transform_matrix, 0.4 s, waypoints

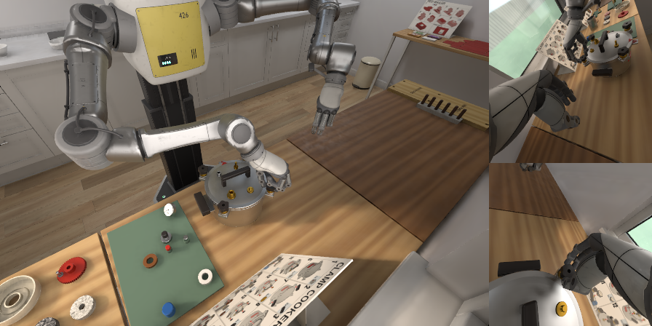R 659 7 157, -1 0 -100, 76 65 -1, 25, tips 15 30 134, 27 71 135, 7 71 135, -11 43 68. L 602 271 232, 0 0 -100, -57 82 0, 32, tips 15 -27 135, 26 -74 136, 7 -75 136, -11 -43 71. Base. Camera 956 -342 703, -55 44 -71, 61 79 2
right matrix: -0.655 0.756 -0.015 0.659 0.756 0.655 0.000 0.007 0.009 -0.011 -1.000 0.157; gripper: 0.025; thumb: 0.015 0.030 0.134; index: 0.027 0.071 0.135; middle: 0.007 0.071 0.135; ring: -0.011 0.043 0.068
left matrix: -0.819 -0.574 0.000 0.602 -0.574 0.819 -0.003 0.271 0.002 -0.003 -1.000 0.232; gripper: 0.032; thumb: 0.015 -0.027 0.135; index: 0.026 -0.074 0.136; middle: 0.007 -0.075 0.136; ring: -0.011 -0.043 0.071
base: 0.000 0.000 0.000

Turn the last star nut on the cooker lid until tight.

right matrix: 0.208 0.978 -0.001 0.659 0.978 -0.208 0.002 0.008 0.001 -0.001 -1.000 0.158; gripper: 0.010; thumb: 0.017 0.053 0.126; index: 0.024 0.058 0.131; middle: 0.006 0.060 0.130; ring: -0.011 0.043 0.064
left matrix: -0.819 -0.574 -0.001 0.603 -0.574 0.819 -0.003 0.271 0.002 -0.003 -1.000 0.232; thumb: 0.014 -0.027 0.134; middle: 0.007 -0.075 0.135
